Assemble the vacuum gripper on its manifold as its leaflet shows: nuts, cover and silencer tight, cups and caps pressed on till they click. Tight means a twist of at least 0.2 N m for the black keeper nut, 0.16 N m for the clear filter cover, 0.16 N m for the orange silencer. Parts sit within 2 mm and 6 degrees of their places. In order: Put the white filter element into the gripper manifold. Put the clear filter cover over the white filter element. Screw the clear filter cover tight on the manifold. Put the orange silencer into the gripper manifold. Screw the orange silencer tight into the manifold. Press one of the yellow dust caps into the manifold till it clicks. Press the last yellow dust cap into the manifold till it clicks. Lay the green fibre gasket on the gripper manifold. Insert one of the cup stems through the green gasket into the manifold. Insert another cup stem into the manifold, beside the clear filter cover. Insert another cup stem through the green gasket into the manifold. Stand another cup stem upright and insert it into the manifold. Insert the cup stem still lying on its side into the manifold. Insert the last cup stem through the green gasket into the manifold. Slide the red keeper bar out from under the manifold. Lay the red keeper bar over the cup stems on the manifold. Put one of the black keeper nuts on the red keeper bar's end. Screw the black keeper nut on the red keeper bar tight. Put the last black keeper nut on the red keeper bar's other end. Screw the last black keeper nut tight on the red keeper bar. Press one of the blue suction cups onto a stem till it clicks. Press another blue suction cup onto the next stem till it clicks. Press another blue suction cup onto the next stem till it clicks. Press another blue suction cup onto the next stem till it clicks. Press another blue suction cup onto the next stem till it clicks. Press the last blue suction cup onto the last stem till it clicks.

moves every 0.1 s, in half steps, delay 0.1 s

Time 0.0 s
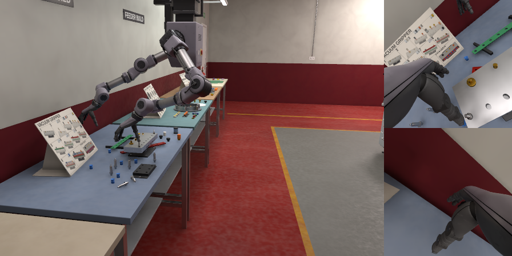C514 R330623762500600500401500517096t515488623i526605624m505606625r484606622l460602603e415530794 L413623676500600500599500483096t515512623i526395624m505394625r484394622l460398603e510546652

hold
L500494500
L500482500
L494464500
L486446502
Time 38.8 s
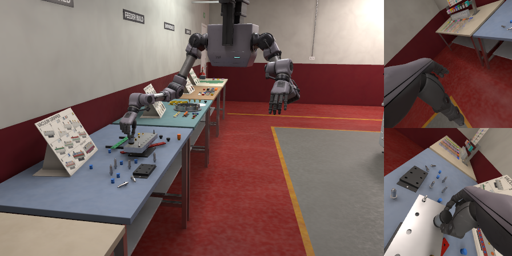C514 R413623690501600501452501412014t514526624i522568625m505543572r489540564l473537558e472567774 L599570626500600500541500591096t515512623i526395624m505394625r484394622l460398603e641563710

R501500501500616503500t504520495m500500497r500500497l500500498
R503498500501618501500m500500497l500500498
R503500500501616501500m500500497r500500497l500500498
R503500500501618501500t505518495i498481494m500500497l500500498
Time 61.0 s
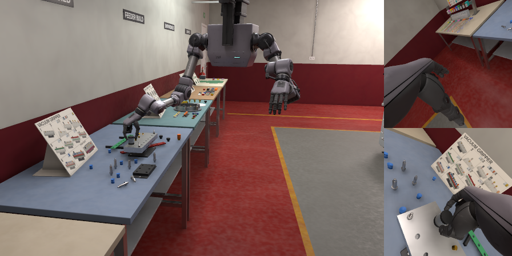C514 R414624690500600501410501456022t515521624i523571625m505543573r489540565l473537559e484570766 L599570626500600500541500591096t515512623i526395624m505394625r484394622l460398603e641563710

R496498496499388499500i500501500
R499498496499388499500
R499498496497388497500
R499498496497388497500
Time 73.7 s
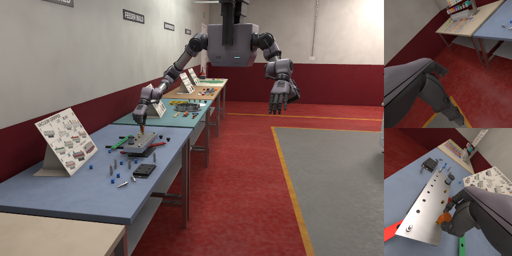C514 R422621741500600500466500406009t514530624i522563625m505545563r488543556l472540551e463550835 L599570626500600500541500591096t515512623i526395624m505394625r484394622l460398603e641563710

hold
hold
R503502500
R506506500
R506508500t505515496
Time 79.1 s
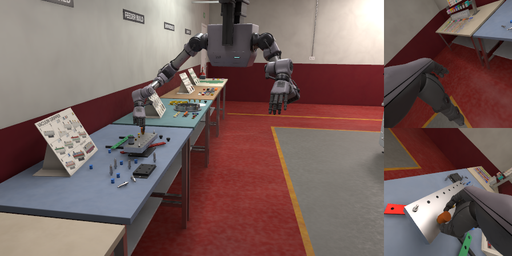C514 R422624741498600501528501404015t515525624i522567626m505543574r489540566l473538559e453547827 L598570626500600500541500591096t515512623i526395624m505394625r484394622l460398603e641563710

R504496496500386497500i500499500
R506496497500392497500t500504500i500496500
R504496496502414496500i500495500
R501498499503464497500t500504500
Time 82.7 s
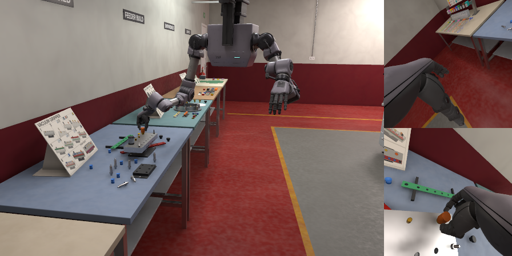C514 R423624742501600500417500556016t514525624i522567626m505544568r489540561l473538555e491575795 L599570626500600500541500591096t515512623i526395624m505394625r484394622l460398603e641563710

R497498500499380501500l500500502
R497500500497376500500
R499500499497380500500r500500501
R497498497499378499500l500500501
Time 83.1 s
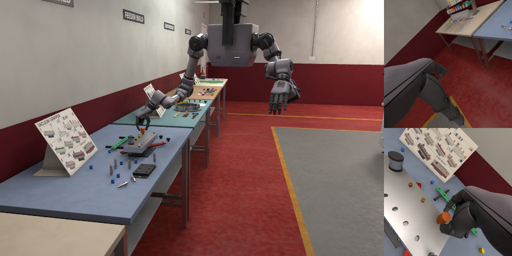C514 R422624742500600501403500474016t514525624i522567626m505544574r489540565l473538559e487570819 L599570626500600500541500591096t515512623i526395624m505394625r484394622l460398603e641563710

R499498496499384499500
R497496497496390498500
R499498499497398497500
R497498497499404499500
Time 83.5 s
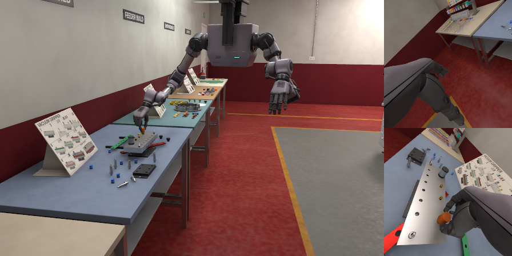C514 R422624741499600501446501416016t514525624i522567626m505544574r489540566l473538560e469556833 L598570626500600500541500591096t515512623i526395624m505394625r484394622l460398603e641563710

R499498496499406499500
R500498497500402497500
R500498497500400497500
R502496493500392497500
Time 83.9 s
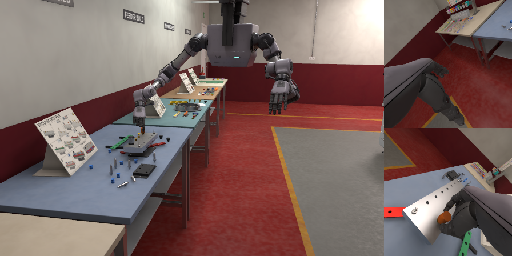C514 R422624741499600501520501402016t514525624i522567626m505544574r489540566l473538560e454547829 L598570626500600500541500591096t515512623i526395624m505394625r484394622l460398603e641563710

R503496494500388497500
R504496496500386497500t501502500i500497500
R506498497500402497500t501505500i500495500
R504498499503438497500
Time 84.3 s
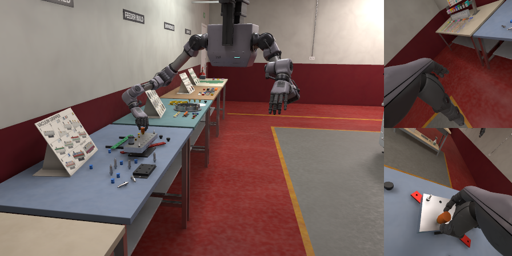C514 R422624740498600499583501444015t515525624i522567626m505544574r489540566l473538560e452553810 L598570626500600500541500591096t515512623i526395624m505394625r484394622l460398603e641564710

R500498500503494497500t500502500i500498500
R499500501501548499500t500508498i499492497m500500499r500500499l500500499
R497500503503588500500t501516495i499484494m500500497r500500497l500500497
R497500503501608499500t502520493i498480492
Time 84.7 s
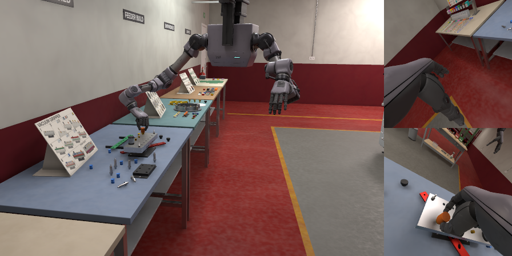C514 R422624740500600499588500453011t515528624i522564626m505544574r489540566l473538560e452554806 L598570626500600500541500591096t515512623i526395624m505394625r484394622l460398603e641563710

R497500503499612499500t504519494m500500497r500500497
R497500503497610500500t505520494i498479492m500500497r500500497l500500498
R497500503499602501500t506519494m500500497l500500498
R500498503499598501500m500500497r500500497l500500498
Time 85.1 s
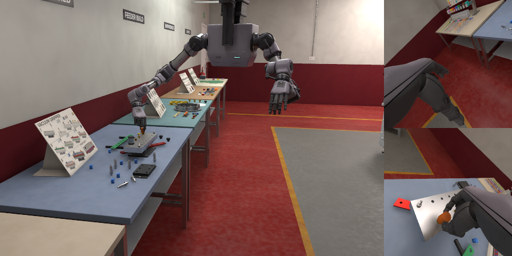C514 R422624741500600501532501405008t512530624i522563625m505544570r489540562l473538557e453547826 L599570626500600500541500591096t515512623i526395624m505394625r484394622l460398603e641563710

R500498503497596500500t505518494i498480492m500500497r500501497l500500498
R501498501497598500500t505517495i498481493m500500497l500501498
R501500501499600501500i498482493m500500497r500501497l500501498
R503500503500608503500t506516495m500500497r500501498l500501498
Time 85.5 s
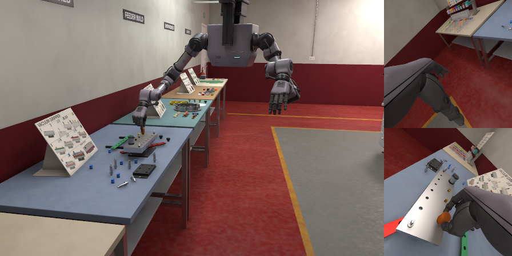C514 R422624741501600500464501407009t513530624i522563625m505544566r488541558l473538554e465552834 L599570626500600500541500591096t515512623i526395624m505394625r484394622l460398603e641563710

R503500503500618503500t506515496i499483494m500501498l500501498
R503500503501624501500r500501499
R504500502501624501500
R503500500501622501500t504515496i499484494l500501499
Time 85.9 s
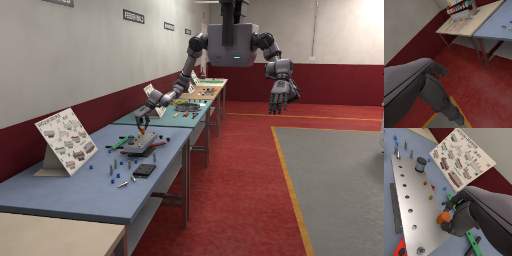C514 R422624742501600499408501460009t514530624i522563625m505545563r488542556l472539551e484567824 L599570626500600500541500591096t515512623i526395624m505394625r484394622l460398603e641563710

R504500499501622501500
R504500499503624500500t504515496
R504500499503622500500t503512497i499488496
R503498497503606500500t502505499i500495499
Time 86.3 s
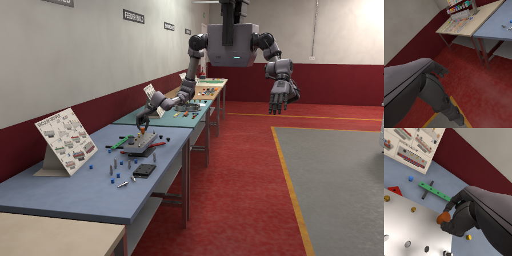C514 R423624742500600498406501533010t514529624i522562625m505545563r488543556l472540551e491575800 L599570626500600500541500591096t515512623i526395624m505394625r484394622l460398603e641564710

R503498497503580500500t501500500i500501500
R501498499501546499500t500499500
R501498499501520499500i500501500
Rt500499500
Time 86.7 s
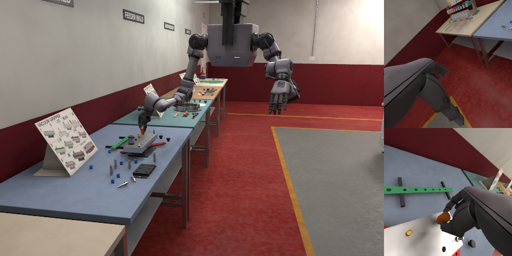C514 R423624742500600499448501585012t514528624i522565626m505545563r488543556l472540551e487574785 L598570626500600500541500591096t515512623i526395624m505394625r484394622l460398603e641563710

Rt500498500i500502500
Rt501497500i500502500
R500500500500494500500t500498500
R500502500500472500500t501499500i500501500m500499504r500499503l500499503
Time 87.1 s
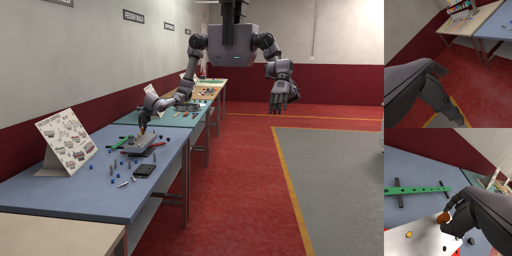C514 R423624742500600500450500586015t514526624i522566626m505545563r488543556l472540551e487574784 L599570626500600500541500591096t515512623i526395624m505394625r484394622l460398603e641563710

R499502501500442500500i500501500m500498507r500499505l501498505
R498502504500412500500m500498508r500499505l501498506
R497500503500390500500m500500506r500499506l500498505
R496498501499380501500m500501504r500499505l500499504
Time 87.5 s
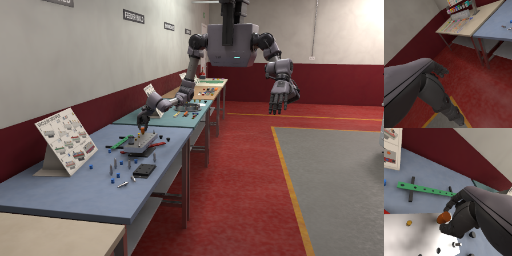C514 R423624742501600500422501563015t515525624i522567626m505543569r488541560l473538555e490575793 L599570626500600500541500591096t515512623i526395624m505394625r484394622l460398603e641563710

R496498501499378501500m500501503r500499504
R497498500499380501500m500500502
R497500497497378500500
R497498497497376500500
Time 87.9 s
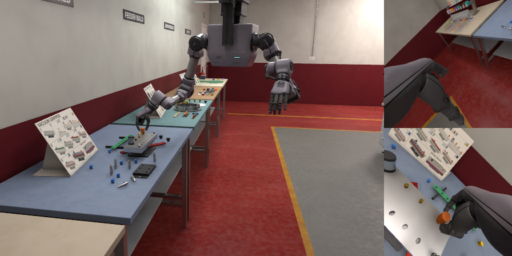C514 R422624742500600501401500483016t515525624i522567626m505544574r489540565l473537559e489571816 L599570626500600500541500591096t515512623i526395624m505394625r484394622l460398603e641563710

R497498497497382500500
R499498499499386499500
R497498497497394497500
R497496497497398497500
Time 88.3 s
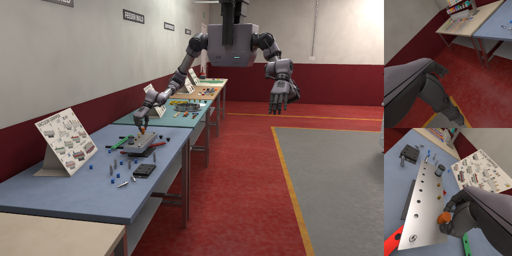C514 R422624741499600501446501416016t515525624i522567626m505543574r489540566l473537559e471557832 L599570626500600500541500591096t515512623i526395624m505394625r484394622l460398603e641563710

R499498496499402499500
R500498497499406499500
R502498496500404497500
R502496496500398497500
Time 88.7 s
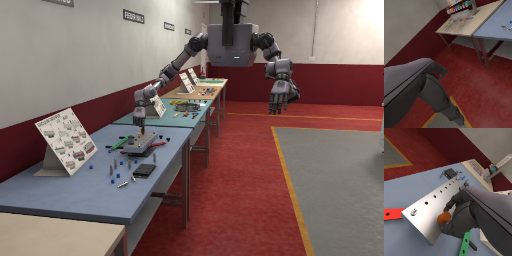C514 R422625741499600501514501401016t515525624i522567626m505543574r489540566l473537559e455547830 L599570626500600500541500591096t515512623i526395624m505394625r484394622l460398603e641563710

R503496494500390497500
R504496496500382497500t500501500i500498500
R504496496500396497500t500505500i500495500
R503498497502418496500
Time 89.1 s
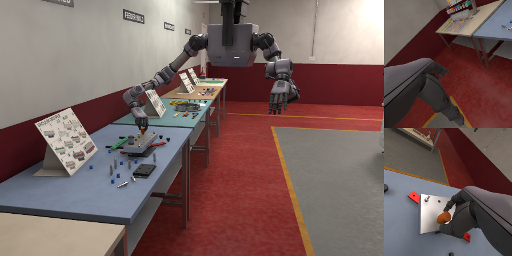C514 R422624741499600499578501438016t515525624i522567626m505543574r489540566l473537559e451552812 L598570626500600500541500591096t515512623i526395624m505394625r484394622l460398603e641564710

R503500500503472497500t500505500i500496500
R500500500501526499500t500505499i499493498m500500499
R498500504503574500500t501514496i499487495m500500497r500500497l500500498
R497500503501604499500t503518494i499483493
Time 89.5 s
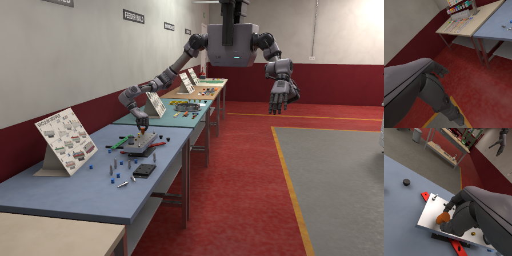C514 R423624740500600499591500459011t514528625i522563626m505544574r489540566l473537559e452555803 L598570626500600500541500591096t515512623i526395624m505394625r484394622l460398603e641563710

R497500503500614500500t504515495i499485494m500500497r500500497l500500497
R498500504499614501500t504518494i498482493m500500497r500500497
R498500504497608500500t504519494i498479492m500500497l500500498
R500498503497598500500t504520494i498478492m500500497r500500497l500500498
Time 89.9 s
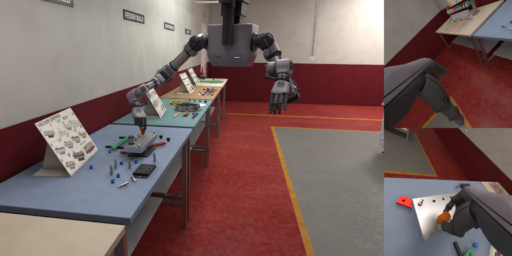C514 R422624741499600501538502408008t513530624i522563625m505544570r489540562l473537556e452548824 L599570626500600500541500591096t515512623i526395624m505394625r484394622l460398603e641563710

R500498503497596500500t505520494m500500497r500501497l500500498
R500498503499598501500i498479492m500500497l500501498
R500498503499600501500t506517495i498482493m500500497r500501498l500501498
R503500503499608501500t506514496i499484494m500500497r500501498l500501498
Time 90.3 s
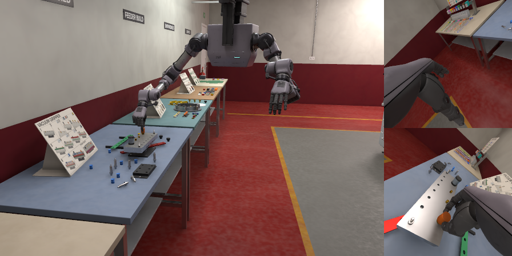C514 R422624741501600500472501404008t513530624i522563626m505544566r488541558l473538554e463551833 L599570626500600500541500591096t515512623i526395624m505394625r484394622l460398603e641563710

R503500503500614503500t506512497i499486495m500501498l500501498
R503500503501620501500t505510498i499488496m500501498r500501499
R504500502501624501500r500501499l500501499
R504500502501626501500t503510497i499488496l500501499
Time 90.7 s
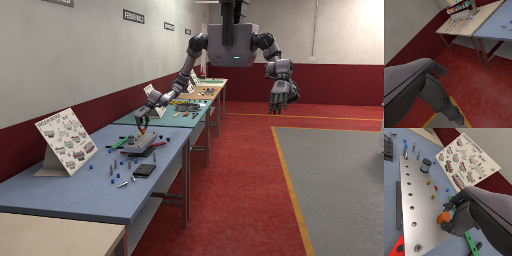C514 R422624742501600500418500443009t515530624i522563626m505544564r488542556l473539552e482566826 L598570626500600500541500591096t515512623i526395624m505394625r484394622l460398603e641563710

R504500499501624501500t502510497i499489496
R504500499501624501500t502509498i499489497
R504500499503622500500t503511497i499488496
R504498496503610500500t502506499i500494499
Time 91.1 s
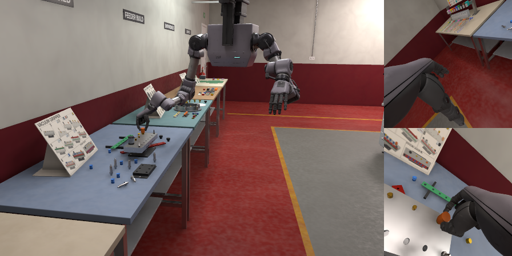C514 R423624742500600499407501536010t515529624i522563625m505545563r488543556l472540551e492575802 L599570626500600500541500591096t515512623i526395624m505394625r484394622l460398603e641564710

R504498496503592500500t500501500i500501500
R503498497501560499500t500499500
R501498499501530499500i500501500
Rt501499500
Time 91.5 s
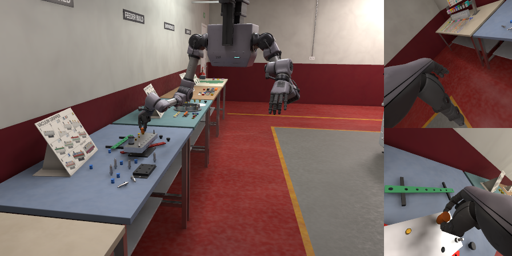C514 R423624742500600499446501584012t514528624i522565626m505545563r488543556l472540550e487574786 L598570626500600500541500591096t515512623i526395624m505394625r484394622l460398603e641563710

Rt501499500i500501500
R500500500t500497500i500502500
Ri500502499
R500500500500484500500t500499500m500500501r500500501l500500501
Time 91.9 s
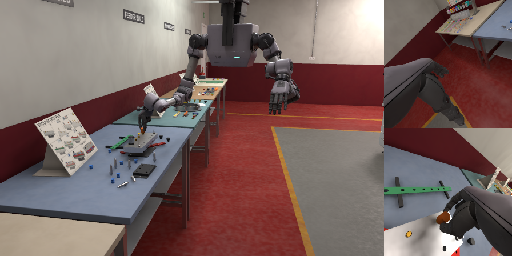C514 R424624742500600500450500586015t515526624i522566626m505545563r488543556l472540550e487574784 L599570626500600500541500591096t515512623i526395624m505394625r484394622l460398603e641563710

R499500501500458500500m500499505r500499505l500499504
R497502503500426500500m500498507
R497502503500402500500m500498508r500499505l500499504
R497500503499384501500m500500506r500499505l500499505
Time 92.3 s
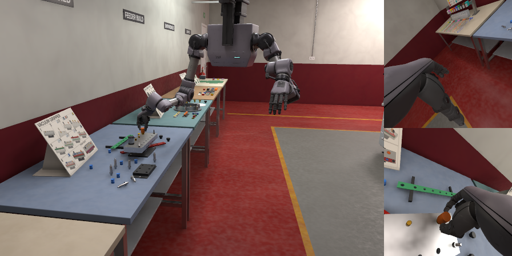C514 R423624742501600500422500562015t515525624i522567625m505543568r488542560l473539554e490575791 L599570626500600500541500591096t515512623i526395624m505394625r484394622l460398603e641563710

R497498503499380501500m500501504r500499505
R497498500499378501500m500501503r500499504l500499503
R497498497497378500500
R497500497497376500500l500500501
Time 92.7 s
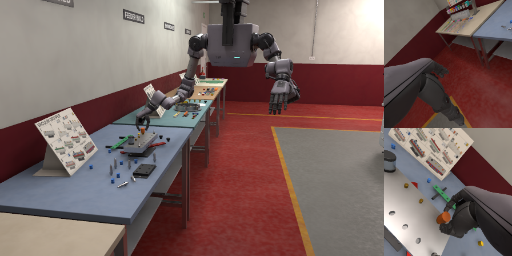C514 R422624742500600501402500482015t515525624i522567625m505543574r489540566l473538559e490572814 L599570626500600500541500591096t515512623i526395624m505394625r484394622l460398603e641563710

R497500497497380500500l500500501
R497498497499386499500
R497496497499390499500
R497498497497398497500
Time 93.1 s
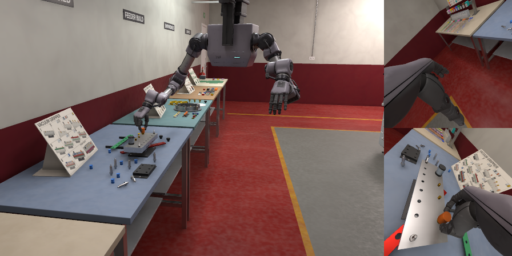C514 R422624741499600501447501415015t515525624i522567625m505543574r489540566l473538560e474559831 L599570626500600500541500591096t515512623i526395624m505394625r484394622l460398603e641563710

R500500497497404497500
R500498497499406499500
R500498497500404497500
R502496496500400497500
